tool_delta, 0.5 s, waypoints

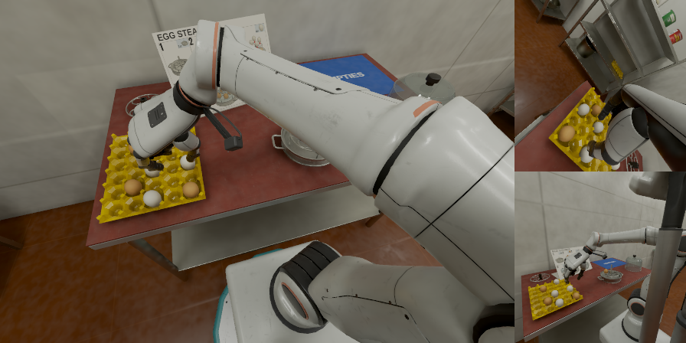R -201 405 333, -11 95 30, -93 0 -36, 33, tips 21 29 176, 22 104 178, 9 62 105, -14 58 93, -30 56 84. Base. Camera 566, 0 80 60, 100 0 0

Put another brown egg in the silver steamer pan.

R542493586499500499500t500501500i500499500m500500500r500500500l500500500
